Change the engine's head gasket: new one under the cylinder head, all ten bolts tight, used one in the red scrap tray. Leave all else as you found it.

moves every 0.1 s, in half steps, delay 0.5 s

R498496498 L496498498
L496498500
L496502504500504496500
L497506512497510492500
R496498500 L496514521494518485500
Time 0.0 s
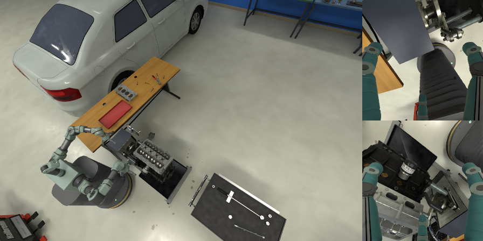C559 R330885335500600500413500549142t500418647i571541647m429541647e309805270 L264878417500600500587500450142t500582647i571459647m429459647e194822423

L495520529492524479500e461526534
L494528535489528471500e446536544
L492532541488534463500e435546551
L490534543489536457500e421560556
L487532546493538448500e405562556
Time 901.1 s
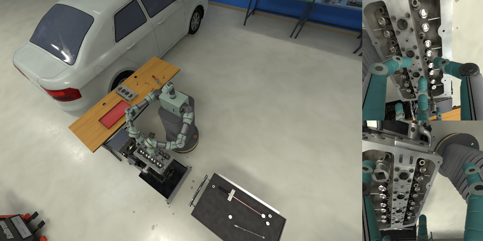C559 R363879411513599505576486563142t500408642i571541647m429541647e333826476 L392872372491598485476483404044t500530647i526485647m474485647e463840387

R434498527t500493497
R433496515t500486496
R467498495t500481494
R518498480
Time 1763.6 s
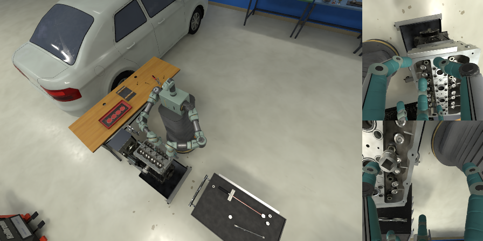C559 R409881402514599506575486565142t500415646i571541647m429541647e363838455 L438876365490598486475484404045t500530647i526485647m474485647e514821383

Rt500499500
Rt500498499
hold
R498498498
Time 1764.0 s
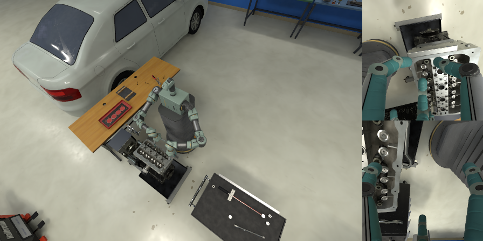C559 R408883415514599505575486565142t500419647i571541647m429541647e353840462 L439876366490598485475483405045t500530647i526485647m474485647e514821384

R501496476
R507492451
R518490438
R522490437e561498464
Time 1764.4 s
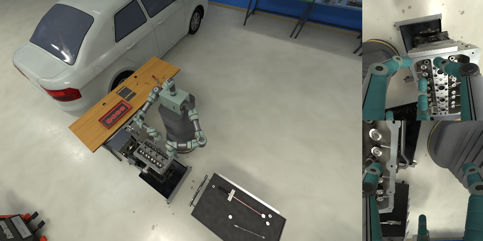C559 R408883416514599506575486565142t500418647i571541647m429541647e352840462 L439876366490598485475483404045t500530647i526485647m474485647e514821384

R515488432
R497490432t500487496
R481496476t500486495
R477500531t500496498
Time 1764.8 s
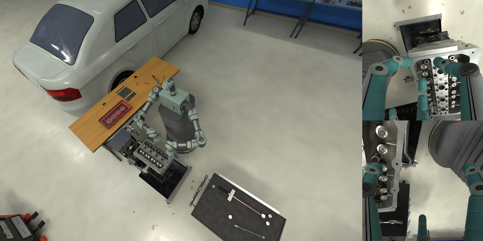C559 R408883411514599506575485564142t500419647i571541647m429541647e355840460 L438876366490598485475483405045t500530647i526485647m474485647e514821384

R473502567t500501500
R473502573
R489506571t500505502
R509508567t500509504
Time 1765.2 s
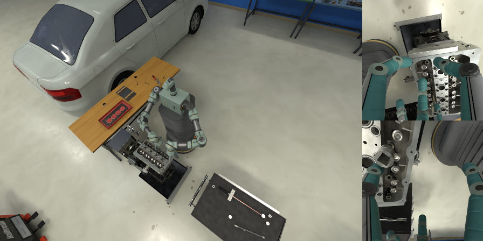C559 R410882399514599507575485564142t500416646i571541647m429541647e365838454 L439877365490598486476484404045t500530647i526485647m474485647e514821383

R519502524t500507503
R519496474t500501501e534506480
R518492440t500499500
R521492435t500498499
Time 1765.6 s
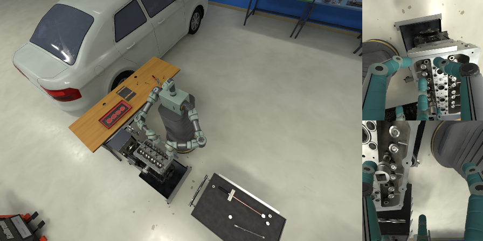C559 R406882408513599505575486565142t500412644i571541647m429541647e357839459 L438876366490598485475483405045t500530647i526485647m474485647e514821383

R511488432t500493497
R493490436t500486495
R480496478t500486495
R479500530t500496498
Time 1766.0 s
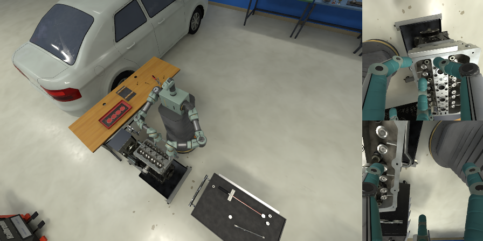C559 R409883410514599506575485564142t500424649i571541647m429541647e357840459 L439876366490598485475483404045t500530647i526485647m474485647e514821384

R475502565t500501500
R475502571t500503501
R489504571t500505502
R507508566t500509504
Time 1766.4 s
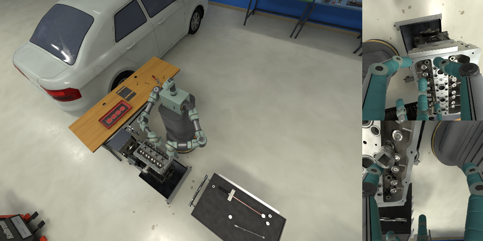C559 R410882399514599507575485564142t500416646i571541647m429541647e365838454 L439877365490598486476484404045t500530647i526485647m474485647e514821383

R519504524t500507503
R517496474t500502501
R520492442t500499500e557498464
R519490436t500498499
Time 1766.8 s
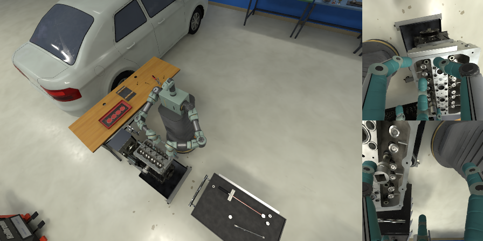C559 R406882408513599505575486565142t500412644i571541647m429541647e357839459 L438876366490598485475483405045t500530647i526485647m474485647e514821383

R511488434
R493490436t500487495
R480494478t500487495
R479500528t500496499
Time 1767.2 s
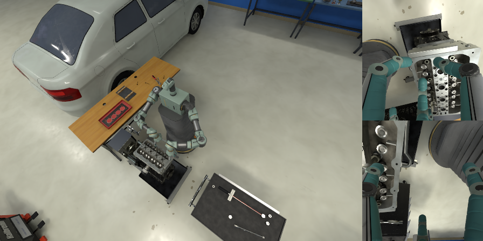C559 R409883411514599506575486565142t500420648i571541647m429541647e355840460 L439876366490598485476483404045t500530647i526485647m474485647e514821384

R474502563t500501501
R477502573t500503501
R490504573
R509508567t500509504
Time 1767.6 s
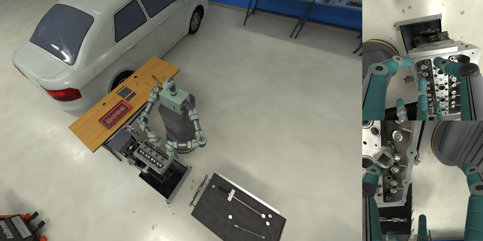C559 R411882400514599507575485564142t500418647i571541647m429541647e364839455 L439876366490598486475483404045t500530647i526485647m474485647e514821384

R519504524t500508503e504514502
R519496474t500502501
R518492440t500499500
R519490436t500498499
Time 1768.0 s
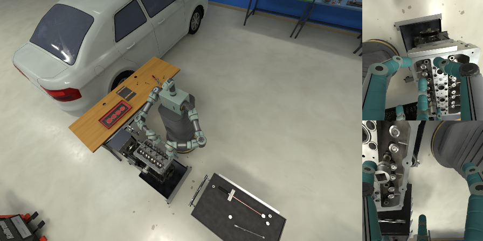C559 R406883410514599505575486565142t500413645i571541647m429541647e355840460 L438876366490598485475483405045t500530647i526485647m474485647e514821383

R509488433t500493497
R493490436t500486495
R480496478t500486495
R479500530t500496498
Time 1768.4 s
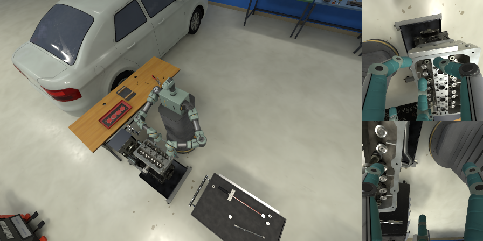C559 R409883410514599506575485564142t500425649i571541647m429541647e358841459 L439876366490598485475483404045t500530647i526485647m474485647e514821384

R475502565t500501500
R475502571t500503501
R489504571t500505502
R507508566t500509504e472520523
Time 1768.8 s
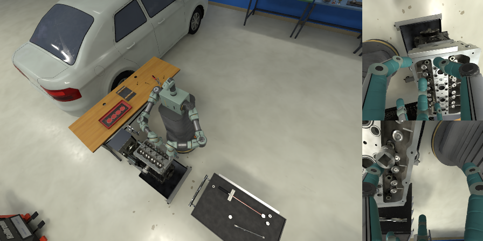C559 R411882399514599507575485564142t500418647i571541647m429541647e365839455 L439876366490598486475483404045t500530647i526485647m474485647e514821384

R519504524t500507503
R517496474t500501501
R520490442t500499500
R519490436
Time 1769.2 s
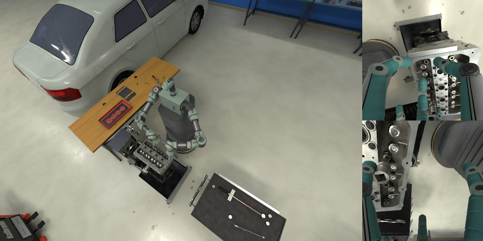C559 R406883408513599505575486565142t500412644i571541647m429541647e357840459 L438876366490598485475483405045t500530647i526485647m474485647e514821383

R511488434
R493490436t500487495
R482496478t500487495
R479500530t500496498
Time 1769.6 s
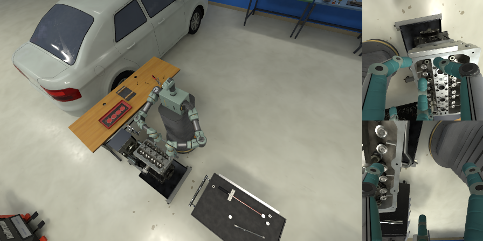C559 R408883411514599506575486565142t500420648i571541647m429541647e355842460 L439876366490598485476483404045t500530647i526485647m474485647e514821384

R475502565t500501500
R475502571
R489506571t500505502
R507510572t500509504e469522527
